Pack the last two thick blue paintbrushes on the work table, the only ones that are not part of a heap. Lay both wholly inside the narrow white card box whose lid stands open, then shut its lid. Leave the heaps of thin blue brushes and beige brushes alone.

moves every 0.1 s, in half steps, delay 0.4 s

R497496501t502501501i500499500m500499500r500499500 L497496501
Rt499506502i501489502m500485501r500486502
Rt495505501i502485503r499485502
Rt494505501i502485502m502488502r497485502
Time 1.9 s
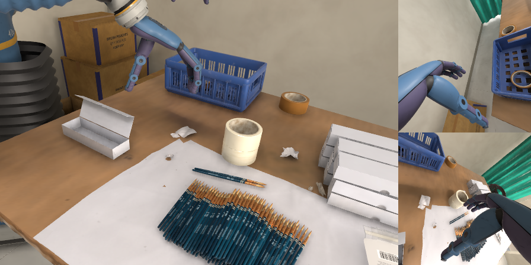C532 R482560392500600500597500524116t515473639i523611642m506611642r489611637e351520329 L492533558500600500403500476116t515527639i523389642m506389642r490388637e399525646

Rt496504501i501485501m500485499r496485500
Rt499504501i499485500m500485498r497485500
Rt500504501i499485499m499485498r498485499
Rt500504502i498485499m500486497r500486498
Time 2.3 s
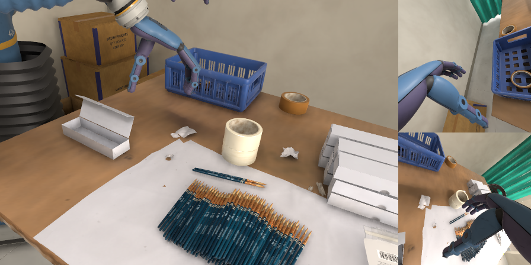C532 R482560392500600500597500524105t512478640i525598645m506597643r489598639e351520329 L492533558500600500403500476116t515527639i523389642m506389642r490388637e399525646

Rt500504501i499488498m500486496r501486497
Rt500504501i499492498m500487496r502486497
Rt500504500m499487495r502487496
Rt501505499m499487494r502487495
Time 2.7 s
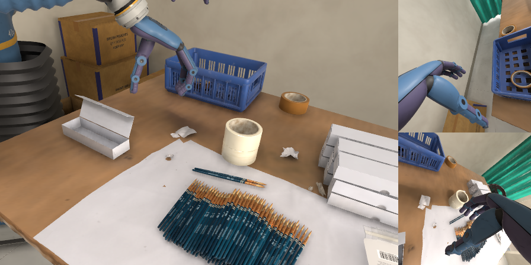C532 R482560392500600500597500524081t510483641i524579644m506580642r485579639e351520329 L492533558500600500403500476116t515527639i523389642m506389642r490388637e399525646

Rt501507500m499488494r501487495
Rt502510500m500488493r501488494
Rt502514502m500489494r501488493
R496494501t502516502m500490494r502489493
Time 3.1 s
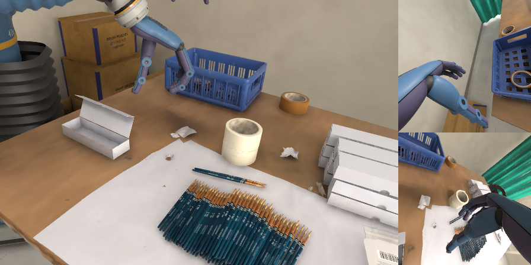C532 R482560392500600500597500524063t510487642i523569642m506562636r487561634e351520329 L492533558500600500403500476116t515527639i523389642m506389642r490388637e399525646

R493492502t502518502m500491495r502490492
Rt502515501m500491495r501490492
R495494502m499492496r501491491
Rm500492496r500491491
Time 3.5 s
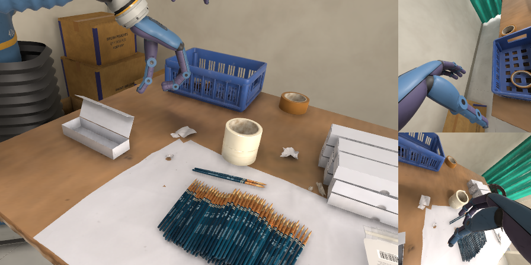C532 R482560392500600500597500524043t512500643i523569642m505547627r489545626e351520329 L492533558500600500403500476116t515527639i523389642m506389642r490388637e399525646

Rm500492495r500492491
Rm500494496r501492490
R503500499501494498500r501493490
R508504496501484498500r502494490
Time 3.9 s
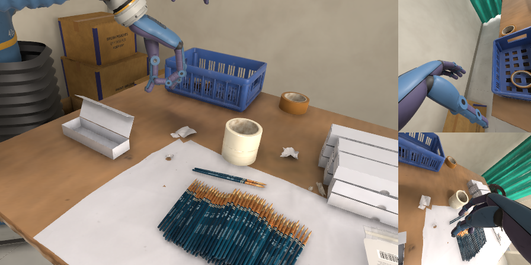C532 R482559392500600500597500524021t515517644i523569642m505536622r490532615e351519329 L492533558500600500403500476116t515527639i523389642m506389642r490388637e399525646

R515508495501474498500r501494490
R522512491501466498500r501495490
R525514490501464496500m500498498r501496490
R525516490501462496500r500498492
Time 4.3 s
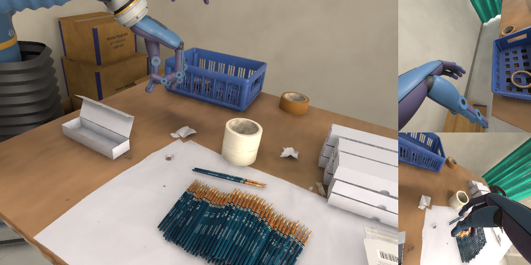C532 R482560392500600500596500527018t515517645i523569642m505531619r491522602e351520329 L492533558500600500403500476116t515527639i523389642m506389642r490388637e399525645

R522514491499462496500r500499493
R523516489499462496500r500501495
R523514489501464498500r500501495
R522514491501462498500r500502496
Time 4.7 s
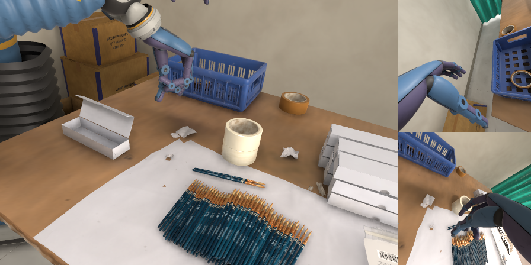C532 R488563390502600501587498550018t515517645i523569642m505531619r493516589e356531328 L492534558500600500403500476116t515527639i523389642m506389642r490388637e399525645

R524514492499462496500r500502496
R524512492499462496500r500502496
R524512492501462498500r500502496
R524514492501464498500r499502496
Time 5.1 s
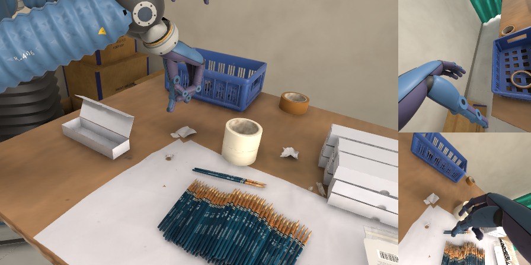C532 R494567387503600503570495572018t515517645i523569642m505531619r493517582e367556332 L492533558500600500403500476116t515527639i523389642m506389642r490388637e399525646

R525516490499464497500r499502496
R525514490499462496500r499502497
R525514490501462496500r500503497
R525514490501464498500
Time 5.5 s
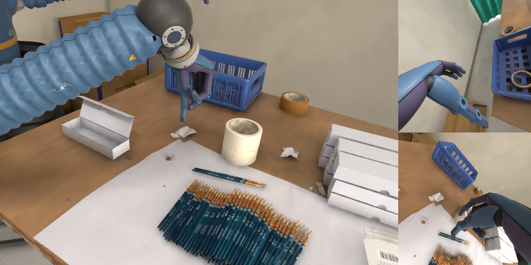C532 R500571385505600505546493589018t515517645i523569642m505531619r493520577e379569339 L492533558500600500403500476116t515527639i523389642m506389642r490388637e399525646

R524514492499464497500
R526512493499462496500
R527512491499462496500e554488539
R525514490499462497500e547468530
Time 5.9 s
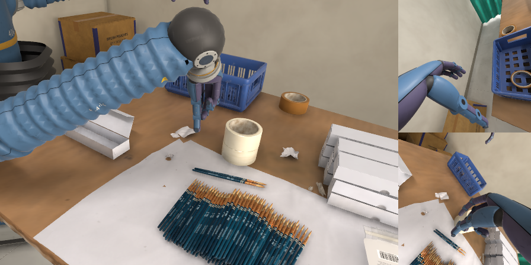C532 R506575383506600508520491598018t515517645i523569642m505531619r492523572e390575347 L492533558500600500403500476116t515527639i523389642m506389642r490388637e399525646

R523512489499464497500e544462527
R524514492501464498500e547460530
R524514492501464496500e548460532
R524510492499466496500e545456534
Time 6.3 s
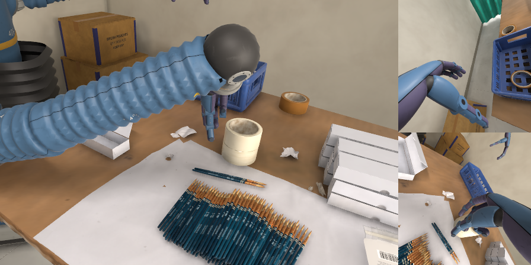C532 R512579381506599510491491599018t515517645i523569642m505531619r492524572e402575355 L492533558500600500403500476116t515527639i523389642m506389642r490388637e399525646

R522510493499468497500e540444532
R518510496499472497500e535434526
R517510494499474496500e535430526
R521520495499476496500e542436537
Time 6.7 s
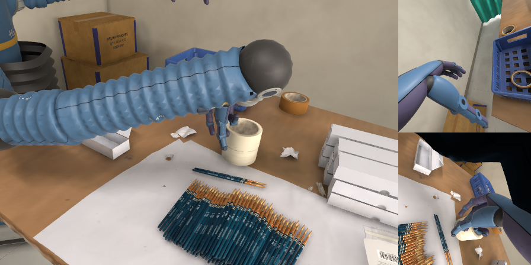C532 R518583379505599512465490593018t515517645i523569642m505531619r492524572e410566360 L492533558500600500403500476116t515527639i523389642m506389642r490388637e399525646

R528536500501476498500e555450560
R533548503498478499500e563462578
R531552507498486499500e564488581
R528554510e555514578 L497496503
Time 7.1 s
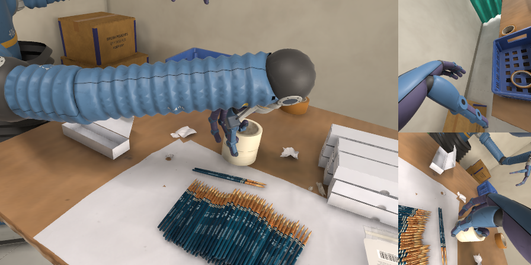C532 R523586378504599514445491583018t515517645i523569642m505531619r492524572e416553364 L492533558500600500403500476116t515527639i523389642m506389642r490388637e399525646

R519550511e547528568
R515536512e539524563 L496494501
R504516508e528516546
hold
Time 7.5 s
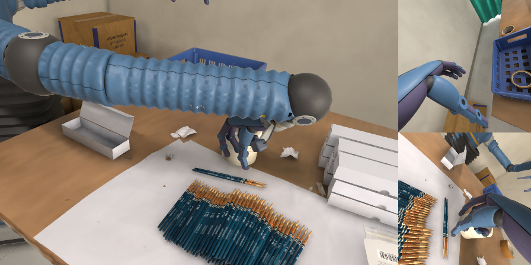C532 R530597378503599514435491576018t515517645i523569642m505531619r492524572e426544375 L492534558500600500403500476116t515527639i523389642m506389642r490388637e399525645

R495494502
hold
hold
R495496502t499506500m500505507
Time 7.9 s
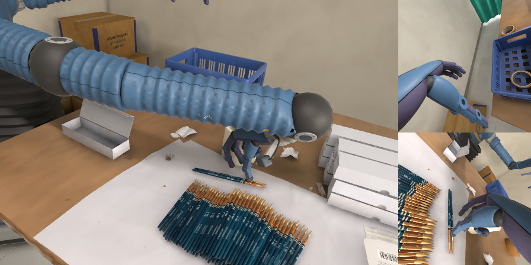C532 R533604379503599514435491576018t515517645i523569642m505531619r492524572e432547384 L492534558500600500403500476116t515527639i523389642m506389642r490388637e399525645

Rt499509500m500510509 L497496501
Rm500509509
Rm500507507
Rm501503505
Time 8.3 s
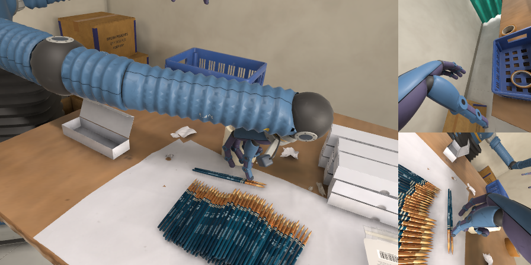C532 R534605380503599514435491576018t515517645i523569642m505531619r492524572e432547384 L492534558500600500403500476116t515527639i523389642m506389642r490388637e399525646

Rt500501500m501503505
Rm500502504
Rm500503504
Rm500503504
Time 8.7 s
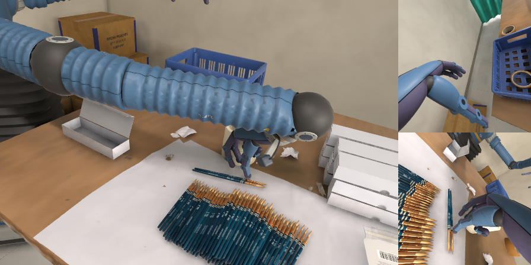C532 R534605379503599514435491576015t515525645i523569642m505541630r492524572e432547384 L492533558500600500403500476116t515527639i523389642m506389642r490388637e399525646

Rm500503504
Rm500502504
Rm500503504
R492496504
R490502505496500499500
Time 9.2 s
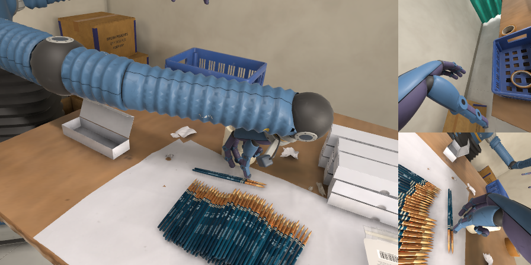C532 R534605379503599514435491576016t515526645i523569642m506545637r492524572e432547384 L492533558500600500403500476116t515527639i523389642m506389642r490388637e399525646

R488510504494500500500
R485510505494500500500
R485508507496500501500
R483502506496500501500
R484500509497502501500t500501500
